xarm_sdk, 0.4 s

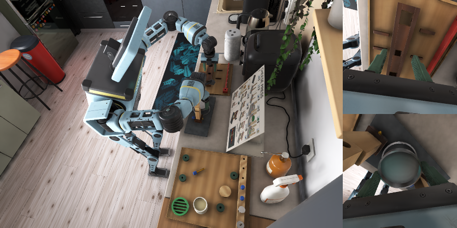R 477 8 988, 1 -1 -100, 71 -70 1, 93. L 526 307 975, 0 -1 -100, 99 -12 0, 57. Base. Camera 570 -783 2028, -21 55 -81, 98 12 -17
right.set_servo_cartesian([477.5, 8.1, 988.1, 179.4, 0.0, 45.4])
right.set_gripper_position(719)
left.set_servo_cartesian([526.0, 307.0, 975.0, -179.8, 0.6, 83.1])
left.set_gripper_position(444)
base.move(0.0, 0.0, 0.0)

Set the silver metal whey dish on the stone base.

right.set_servo_cartesian([477.4, 8.3, 965.5, 179.4, -0.1, 45.4])
right.set_gripper_position(680)
left.set_servo_cartesian([526.2, 307.0, 975.8, -179.9, 0.6, 83.1])
